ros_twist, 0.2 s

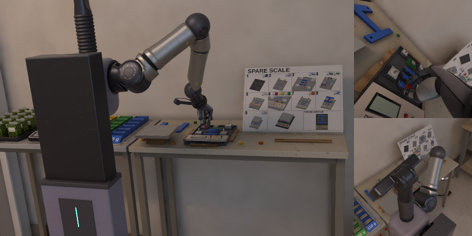R 408 -312 62, 1 0 -100, 97 -26 1, 8, tips 13 28 104, 20 49 105, 5 50 105, -8 36 47. Base. Camera -1246 -754 550, 92 31 -25, 30 -95 -8

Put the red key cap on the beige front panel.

twist: {linear: {x: -0.092, y: -0.078, z: -0.036}, angular: {x: 0.00, y: 0.00, z: 0.00}}
gripper: {position: 0.000}
thumb: {thumb_x: 0.000, thumb_y: 0.000, thumb_z: 0.000}
index: {index_x: 0.000, index_y: 0.000, index_z: 0.000}
middle: {middle_x: 0.000, middle_y: 0.000, middle_z: 0.000}
ring: {ring_x: 0.000, ring_y: 0.000, ring_z: 0.000}
cmd_vel: {linear: {x: 0.000, y: 0.000}, angular: {z: 0.00}}
